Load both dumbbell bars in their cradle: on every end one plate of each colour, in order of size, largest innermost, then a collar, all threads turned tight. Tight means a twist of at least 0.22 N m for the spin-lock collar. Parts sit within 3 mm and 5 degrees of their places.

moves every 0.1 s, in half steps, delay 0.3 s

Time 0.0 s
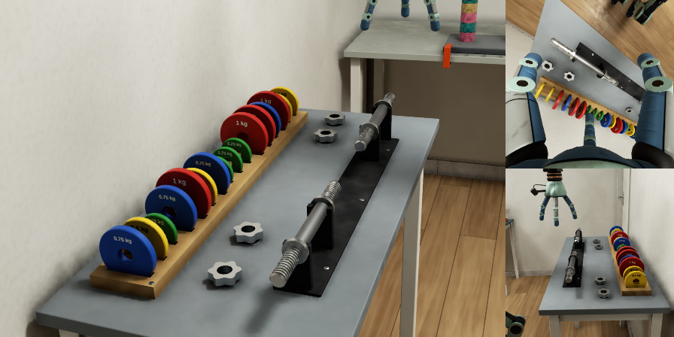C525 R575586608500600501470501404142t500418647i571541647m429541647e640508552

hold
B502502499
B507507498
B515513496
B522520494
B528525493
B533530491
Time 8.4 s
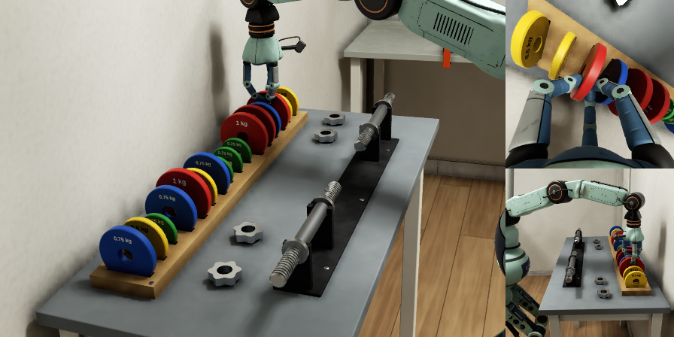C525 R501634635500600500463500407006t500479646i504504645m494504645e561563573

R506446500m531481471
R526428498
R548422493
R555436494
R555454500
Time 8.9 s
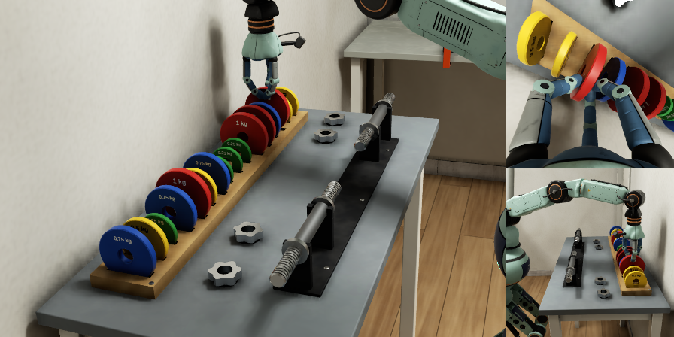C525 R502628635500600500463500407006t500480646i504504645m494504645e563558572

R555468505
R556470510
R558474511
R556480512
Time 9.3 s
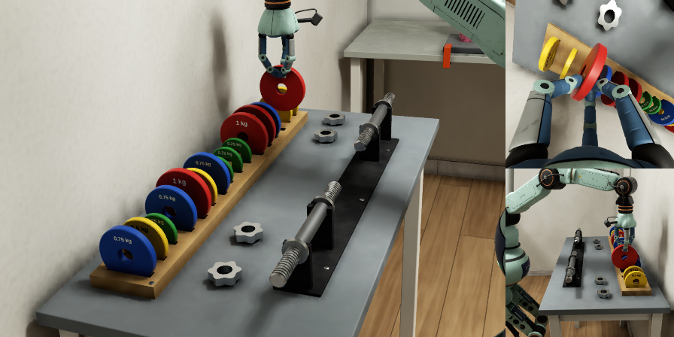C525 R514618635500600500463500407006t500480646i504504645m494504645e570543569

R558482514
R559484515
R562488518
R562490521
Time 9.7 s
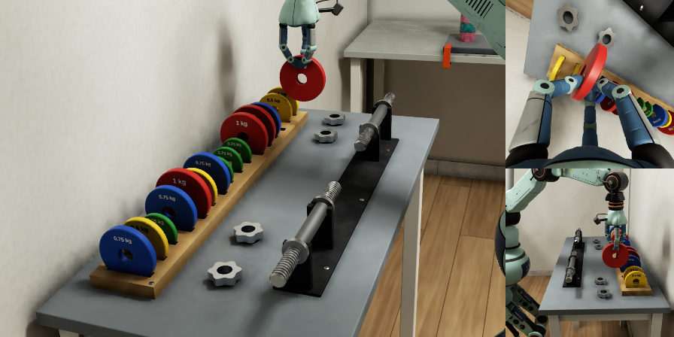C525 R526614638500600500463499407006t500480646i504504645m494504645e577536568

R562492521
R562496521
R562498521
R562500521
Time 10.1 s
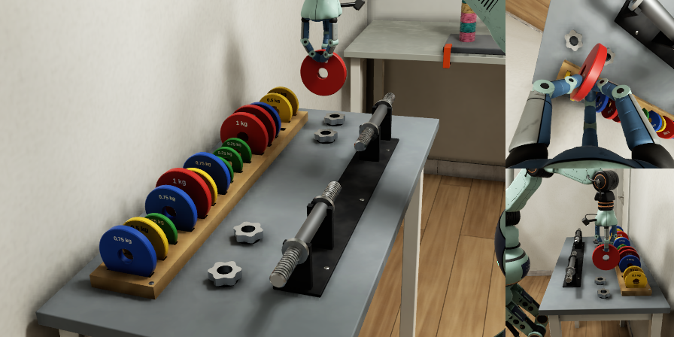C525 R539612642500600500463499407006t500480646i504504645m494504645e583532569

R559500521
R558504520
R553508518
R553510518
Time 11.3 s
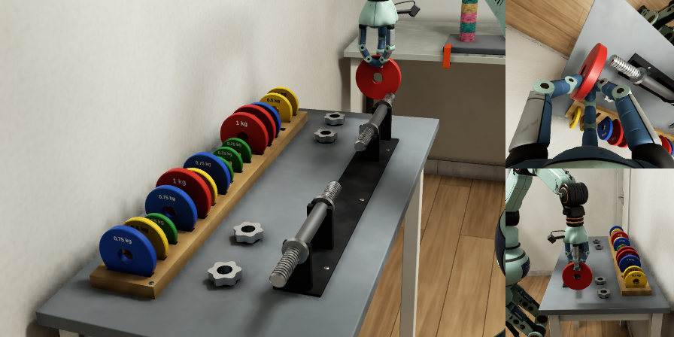C525 R572623653500600499463499407006t500480646i504504645m494504645e595531574

hold
hold
R501492499
hold
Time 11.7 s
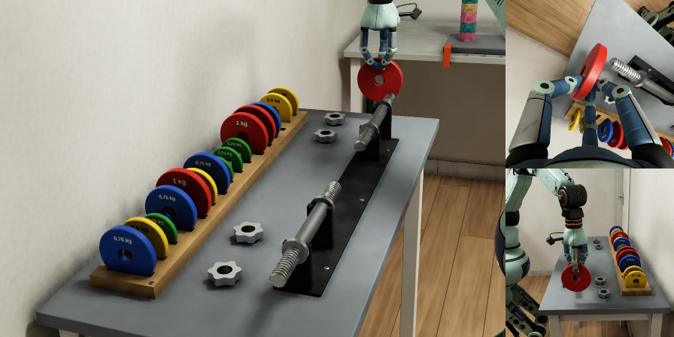C525 R572623653500600499463500407006t500480646i504504645m494504645e595531574

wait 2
R512506483
R522522468503498500500
R528528460
R525524460
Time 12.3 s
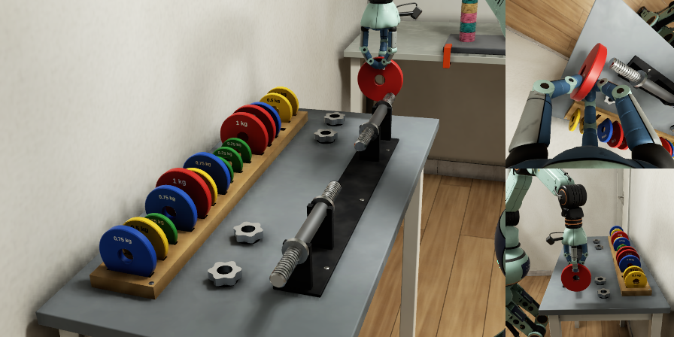C525 R573624652500600499463500407006t500480646i504504645m494504645e595530573

R512512466501500499500
R499500473
R493494479
R493494481
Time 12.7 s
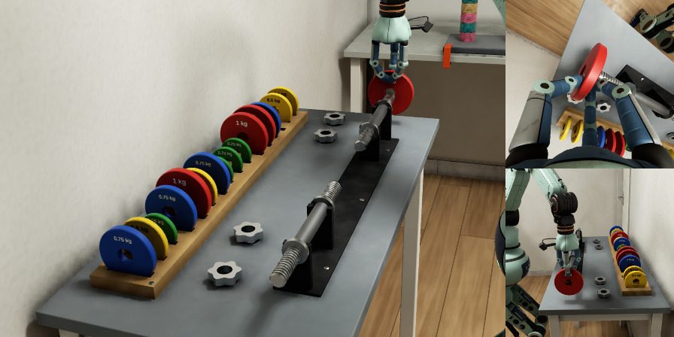C525 R578630644500600501464501407006t500480646i504504645m494504645e596525569

R493492481
R492494477
R487494469
R482492459
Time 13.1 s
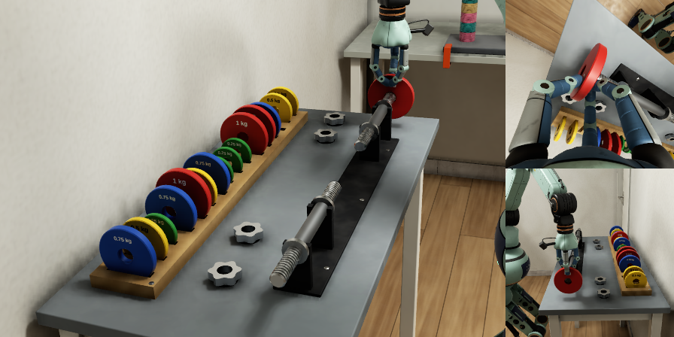C525 R576630640500600501464501407006t500480646i504504645m494504645e596523566

R483492453
R484494454
R483494456
R484492460
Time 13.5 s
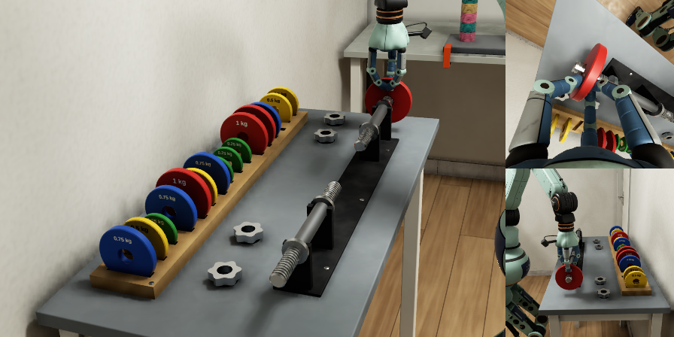C525 R573630632500600501464501407006t500480646i504504645m494504645e595520561

R491494476
hold
hold
hold
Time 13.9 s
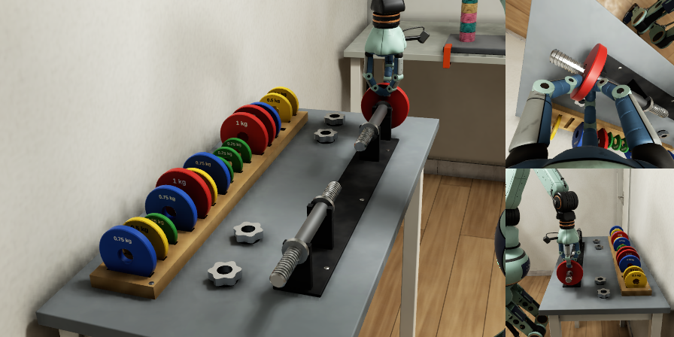C525 R570630624500600501464501407006t500480646i504504645m494504645e594517556

hold
R501498499t500516493i483489487m517489488
Rt500500499i499500500m501500500
Rt500498500i502501500m498501500
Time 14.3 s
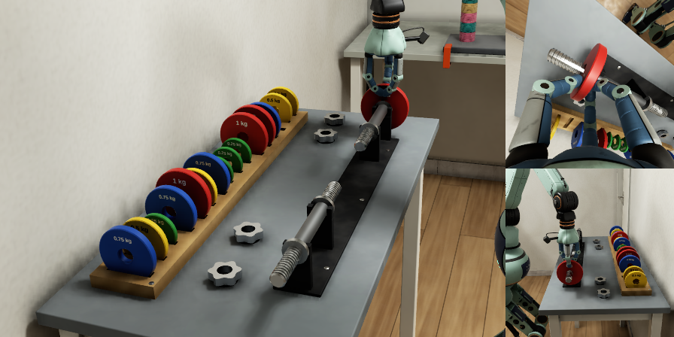C525 R570630624500600501464501407006t500480646i504504645m494504645e594517556

Rt500496500i503502500m497502500
Rt500494500i510505500m491505500
Rt500494500i512505500m490505500
Rt500499500i511504500m492504501
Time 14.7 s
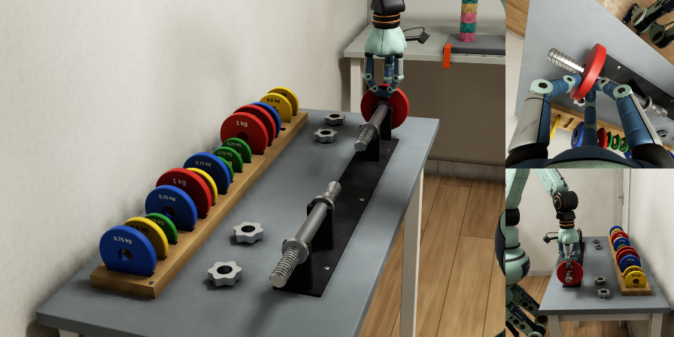C525 R570630624500600501464501407013t500476647i506506646m491506646e594517556

Rt500505500m495502501
Rt500506500
hold
hold
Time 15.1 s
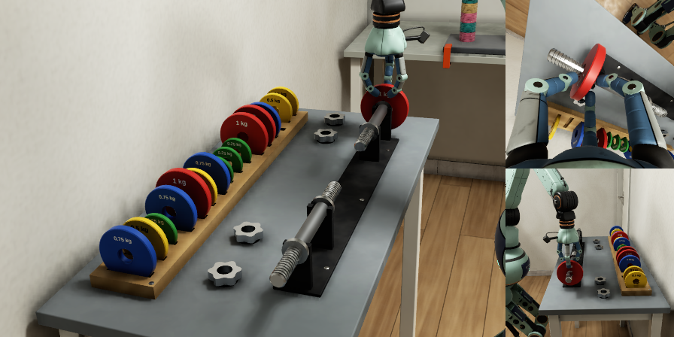C525 R570630624500600501464501407029t500473647i518511646m482511646e594517556

hold
Rt500501500
R499496499t500496500i505502501m495503500
R497474500
R492454500t500496499i504502500m496502500
R475458497t500499500
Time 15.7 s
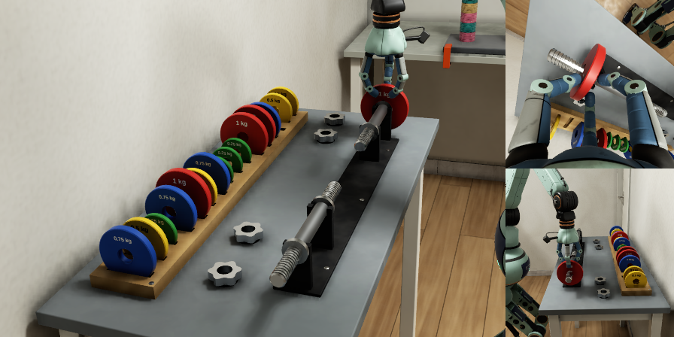C525 R570630624500600501464501407031t500476647i520512646m480512647e594517556

R455476493
R441488493
R437492492
R434494489
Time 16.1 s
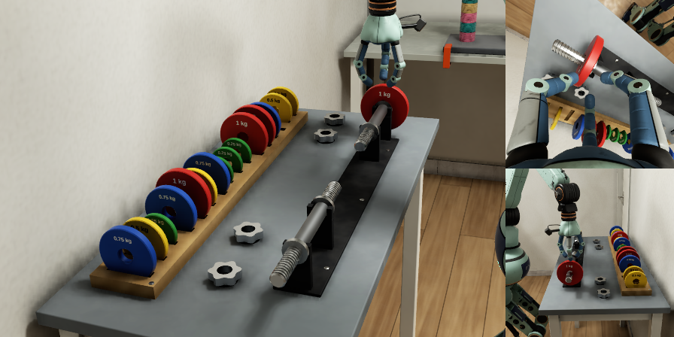C525 R565622623500600501464501407039t500472647i524513646m476514647e594515553

R432496490499500501500
R434498492
R434498492
R432498490
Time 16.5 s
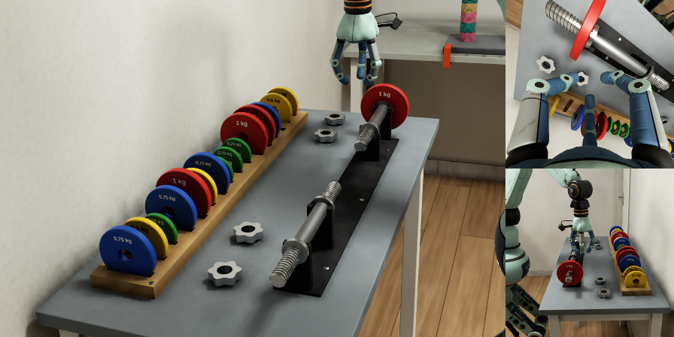C525 R550620621500600501463501407039t500473647i524513646m476514647e589518553

R432500490
R429500490
R427500490
R425502489
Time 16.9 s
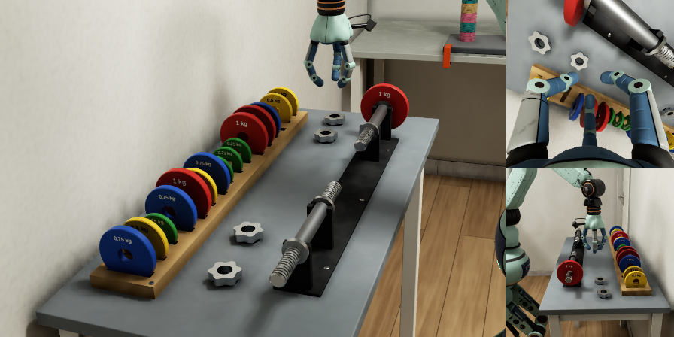C525 R535620619500600501463501407039t500473647i524513646m476514647e582522554

R427504490
R429502490
R431502491499502501500
R432504490
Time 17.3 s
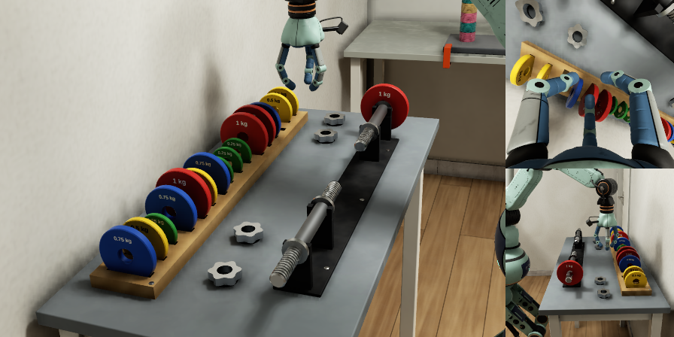C525 R519621616500600501463501407039t500473647i524513646m476514647e575528556

R435506490
R437508492
R438510493
R445512492
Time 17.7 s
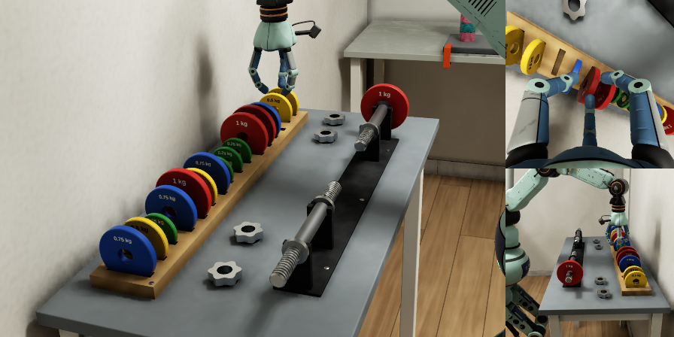C525 R505621614500600500462500407039t500473647i524513646m476514647e567536557

R456514492
R475510497
hold
R500500500
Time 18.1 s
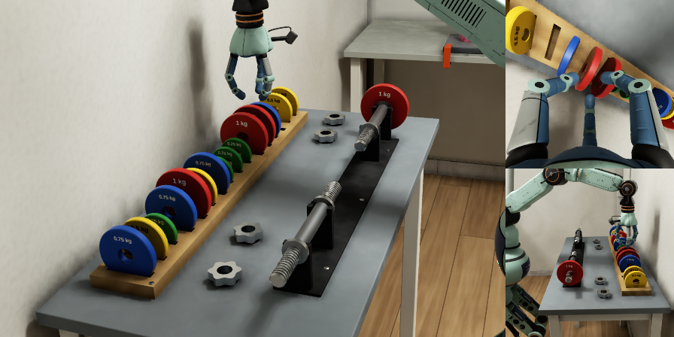C525 R493624612500600500462500407039t500473647i524513646m476514647e560545559

hold
R500502500
R500518500
R500538500t500506500i496498500m504497500
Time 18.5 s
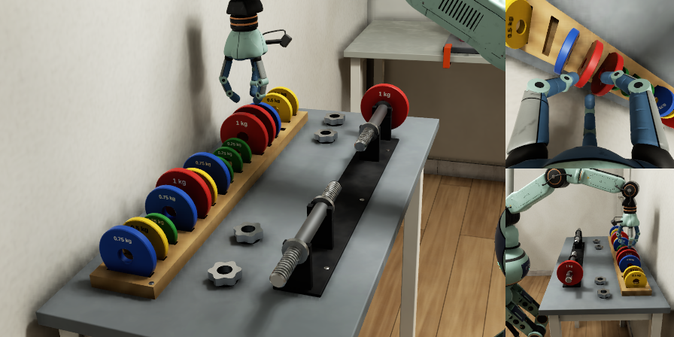C525 R492624612500600500462500407039t500473647i524513646m476514647e559546559

R500546500
R500542500t500506500i496498500m505497500
R500526500t500506500i496498500m505498500
Rt500501500i496498500m505498500
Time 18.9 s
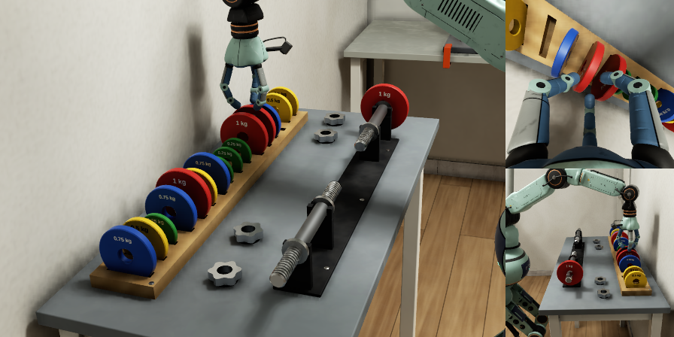C525 R492631612500600500462500407032t500477647i522512646m479512647e558548559

R499500499i496498500m505497500
Ri496498500m505497499
Ri496498500m505497500
Ri496498500m504497500
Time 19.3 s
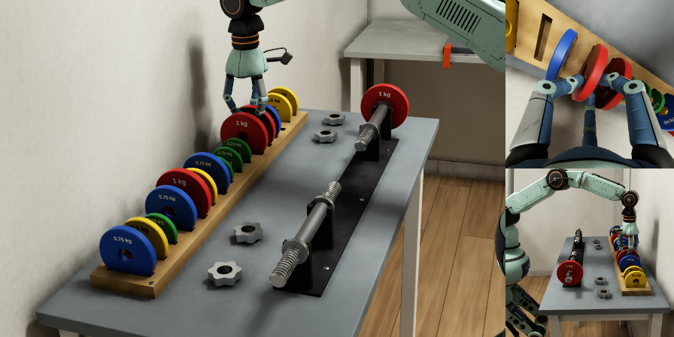C525 R492634612500600500462500407023t500479647i517510646m484509647e558549560

Ri496497500m504497500
Ri496497500m505497499
Ri496497500m505497499
Ri495497500m501499500
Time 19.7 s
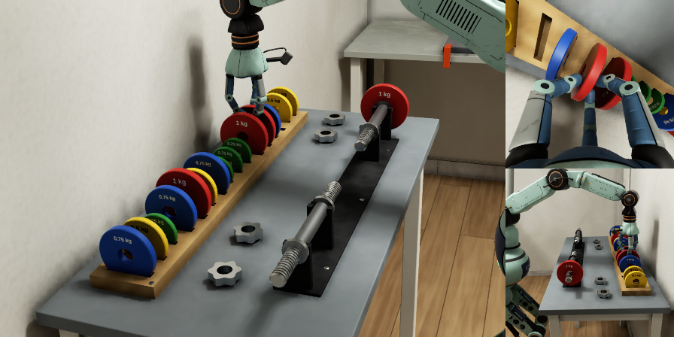C525 R492634612500600500462500407017t500478647i513507647m489507647e558549560

Ri495497499
Rt500508497i493495496m507495496
Rt500519491i481488486m521487485
Rt500529484i472482474m531481472
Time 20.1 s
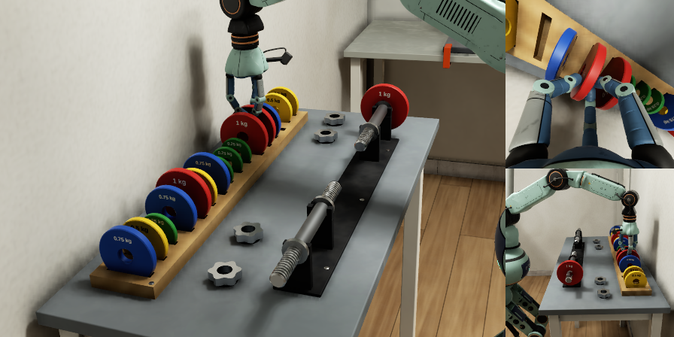C525 R492634612500600500462500407013t500478647i509506648m491506647e558549560

Rt500531481i470481471m530480470
Rt500530482i470481471m530480471
R500492500
R500470500t500529483
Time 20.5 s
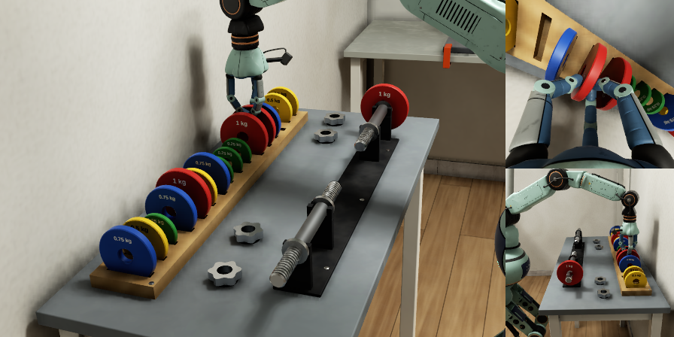C525 R492634612500600500462500407006t500481646i506505645m496505645e558549560

R503440497
R517414486
R532400475
R536410468
R533434465
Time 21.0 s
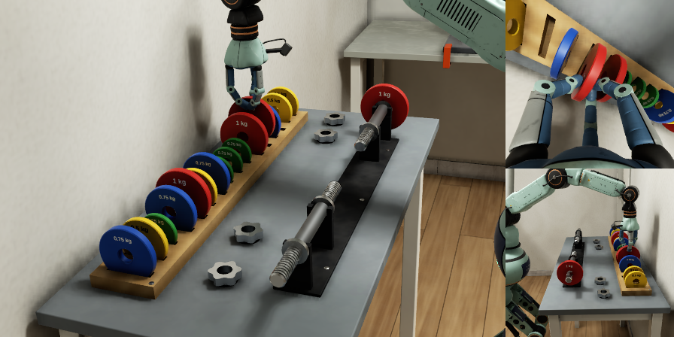C525 R493625611500600500462500407006t500480646i506505645m496505645e560544558

R531452460
R531458454
R532464447
R532470441
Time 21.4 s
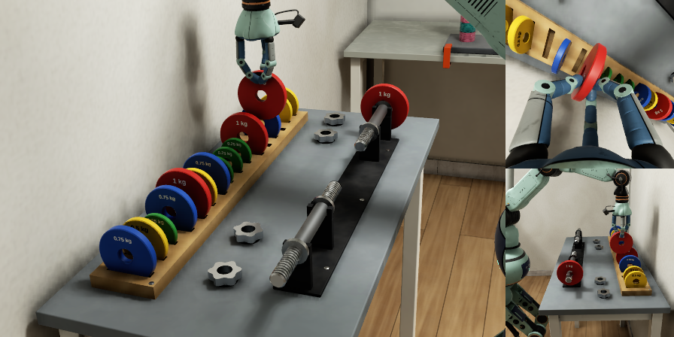C525 R500610604499600500462500407006t500480646i506505645m496505645e568530551

R530478438
R530486436
R528492434
R527496435
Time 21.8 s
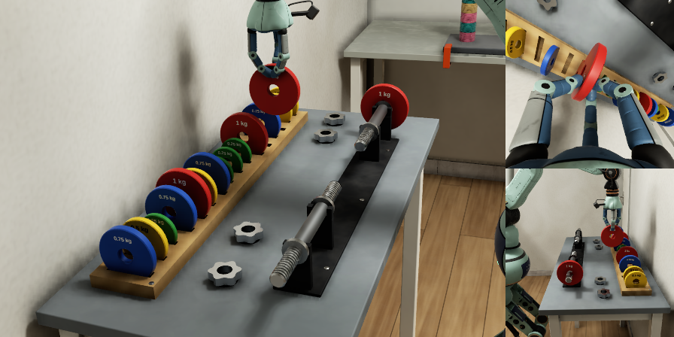C525 R507605592499600500462500407006t500480646i506505645m496505645e575520542

R525502437
R524506438
R524508438
R522508440
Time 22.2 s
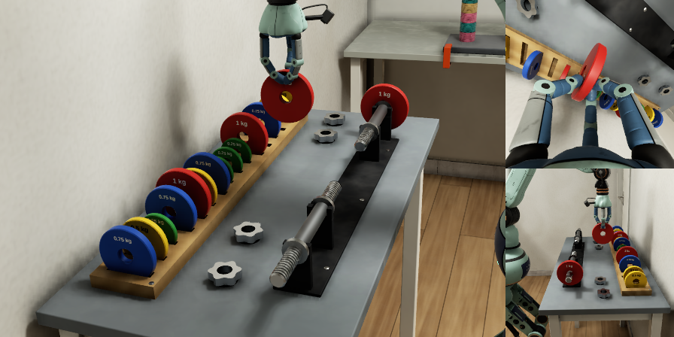C525 R512606578499600500462500407006t500480646i506505645m496505645e582513534

R521512438
R520514437
R520518437
R521520438
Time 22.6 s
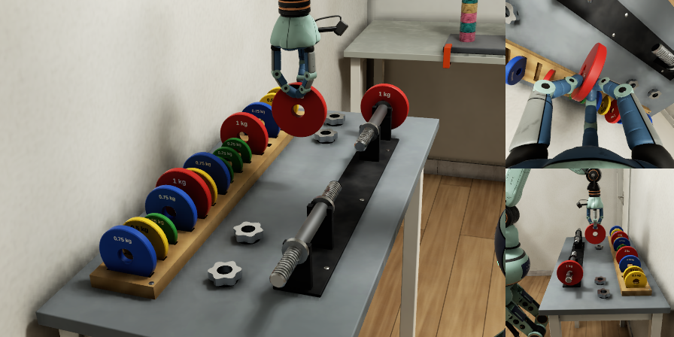C525 R517609564499600500463500407006t500480646i506505645m496505645e587509528

R520520440
R518520441
R517520445
R517522448
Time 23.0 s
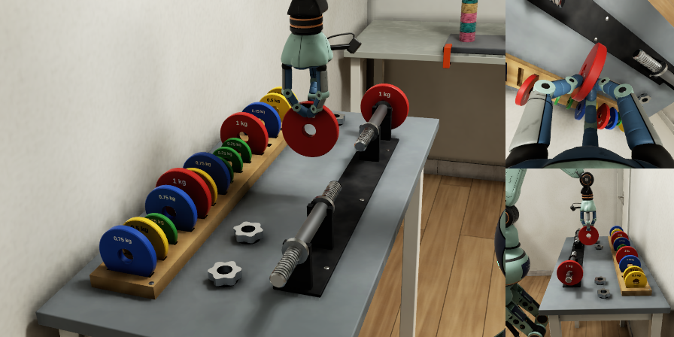C525 R521615550499600500463500407006t500480646i506505645m496505645e591507524

R515520455
R512516461500500497500
R506506477
hold
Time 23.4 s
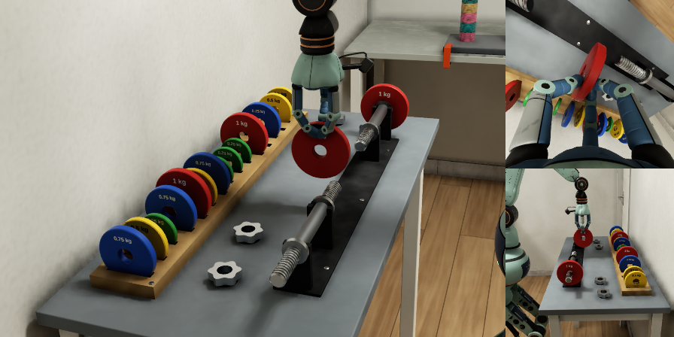C525 R525621539499600500463500407006t500480646i506505645m496505645e593506521

R501494501
hold
hold
hold
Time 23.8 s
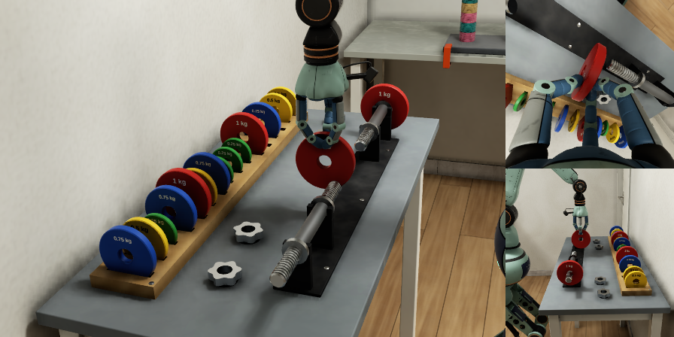C525 R525622536500600500463500407006t500480646i506505645m496505645e592506521

R510508485
R519524471500502500500
R523530464503502500500
R519526465503502500500
R508514470
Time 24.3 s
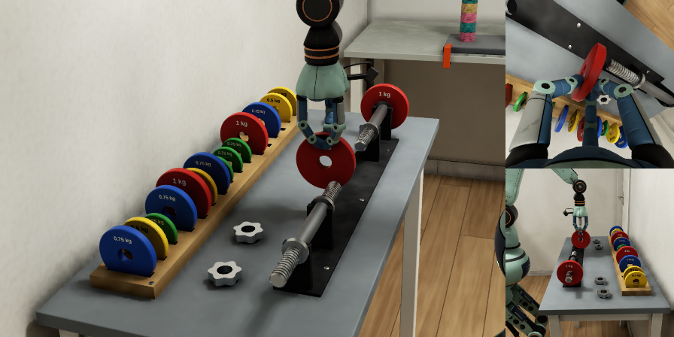C525 R527625534500600500463500407006t500480646i506505645m496505645e592506520

R498502477
R493494481
R493492481
R493492481
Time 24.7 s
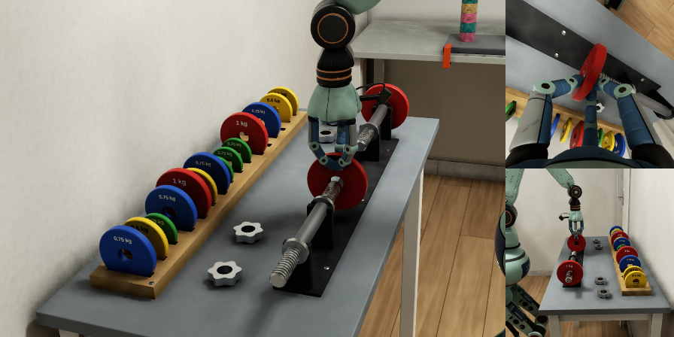C525 R530630527500600501461501408006t500480646i506505645m496505645e591506519

R492494477
R488494470
R484494460
R483494456
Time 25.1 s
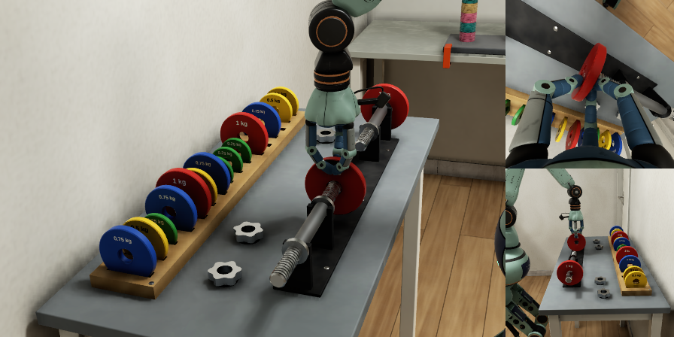C525 R528630523500600501461501408006t500480646i506505645m496505645e590506518

R483494456
R483494456
R485494461
R491494479
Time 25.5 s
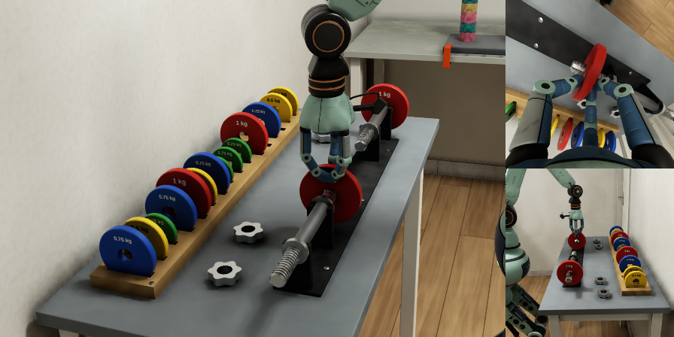C525 R525630514500600501461501408006t500480646i506505645m496505645e587507516

hold
hold
hold
hold
